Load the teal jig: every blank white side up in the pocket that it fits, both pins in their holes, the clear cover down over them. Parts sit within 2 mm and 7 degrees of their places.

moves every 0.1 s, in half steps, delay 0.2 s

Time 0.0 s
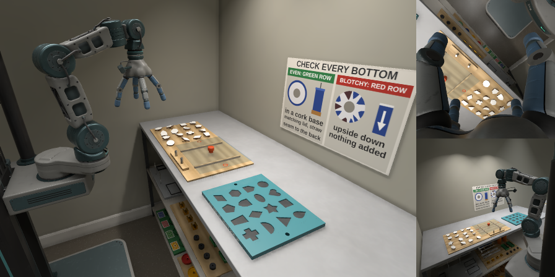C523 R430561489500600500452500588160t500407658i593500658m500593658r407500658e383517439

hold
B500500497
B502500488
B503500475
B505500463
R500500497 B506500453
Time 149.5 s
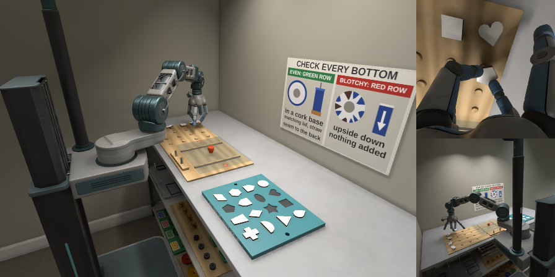C523 R480623609500600500599500487021t500481657i604500653m500521658r396500653e458540543

R500500500r504500502
Ri496500502r505500502
R500496497
R501488494
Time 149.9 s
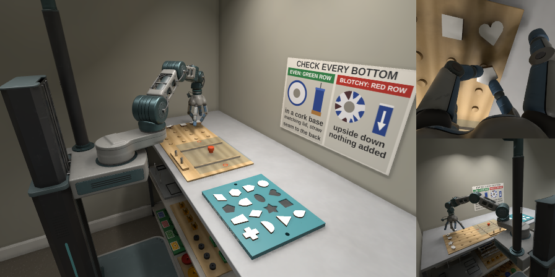C523 R480623609500600500599500487021t500481657i599500655m500521658r401500655e458541543

R504476476
R510470446
R517470409
R522478377
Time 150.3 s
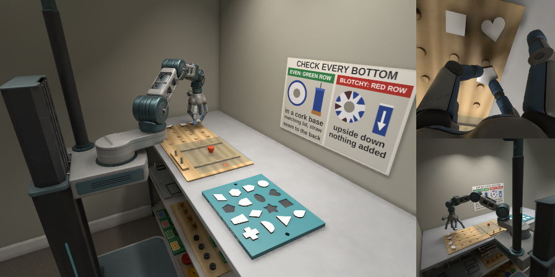C523 R481619604500600500599500487021t500481657i598500656m500521658r402500655e459535538

R523486359500502500500
R525492349
R526496346
R526498346e510458382
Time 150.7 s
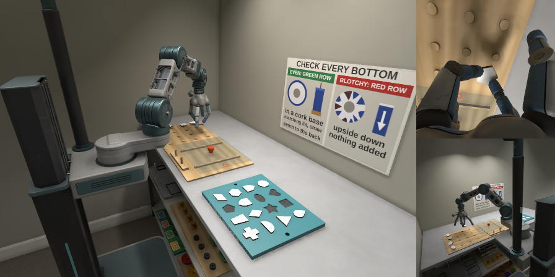C523 R486616576501600501599499486021t500481657i598500656m500521658r402500655e461520515

R526500346e507466381
R527500345
R526500346498502501500
R524500348
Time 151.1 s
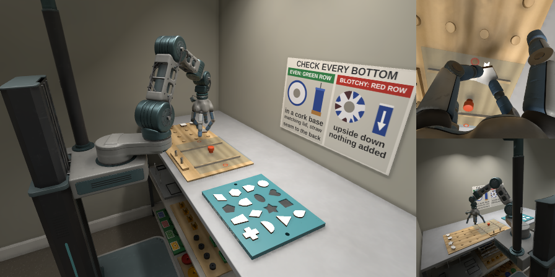C523 R492615540501600501599499486021t500481657i598500656m500521658r402500655e463512489

R526500346
R527502348
R525502349
R525504349498502501500
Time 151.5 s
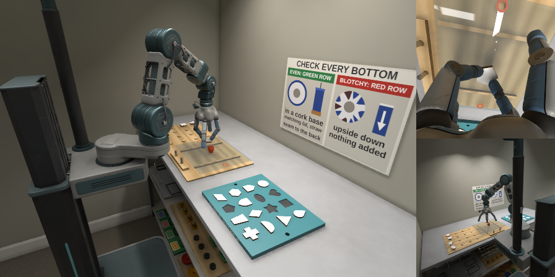C523 R498616508500600501599500486021t500481657i598500656m500521658r402500655e460507467

R527506348
R527506348
R525508349
R525510349497502500500
